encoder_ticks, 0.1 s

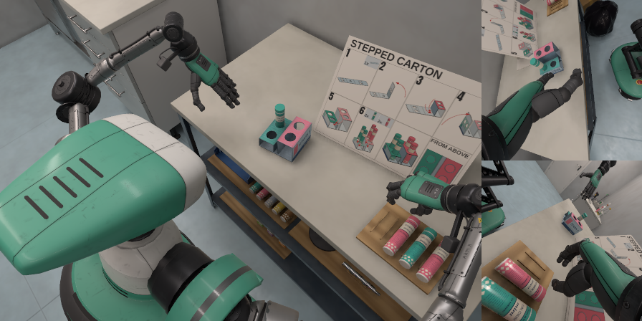R joints 92 68 -66 74 -55 86 93, 563 -354 88, 19 12 -97, -2 99 12, 35, tips 15 21 124, 24 72 125, 7 72 125, -10 41 65, -22 40 59. L joints 110 63 -72 102 105 -96 -24, 489 259 162, -13 30 -94, -38 86 33, 62, tips 90 -72 73, 27 -144 97, 4 -153 102, -18 -144 98, -39 -125 83. Torso joints 146. Base. Camera 59 -368 878, 37 44 -82, 65 -75 -10
3098,2817,1296,2895,1420,3029,3110,35,15,21,124,24,72,125,7,72,125,-10,41,65,-22,40,59,3302,2769,1230,3206,3242,960,1773,62,90,-72,73,27,-144,97,4,-153,102,-18,-144,98,-39,-125,83,146,0,0,2048

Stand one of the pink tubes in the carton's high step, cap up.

3127,2773,1265,2806,1359,3096,3190,36,15,21,124,24,72,125,7,72,125,-10,41,65,-21,40,59,3302,2769,1230,3206,3242,960,1773,62,90,-72,73,27,-144,96,4,-153,102,-18,-144,98,-39,-125,83,146,0,0,2048
